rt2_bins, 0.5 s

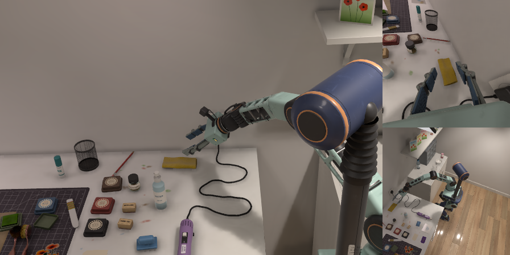R 618 551 128, 35 70 -63, 93 -15 35, 60. Camera -902 377 1176, 84 9 -54, 6 -100 -8

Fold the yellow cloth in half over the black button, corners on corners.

0 127 127 129 128 128 128 144
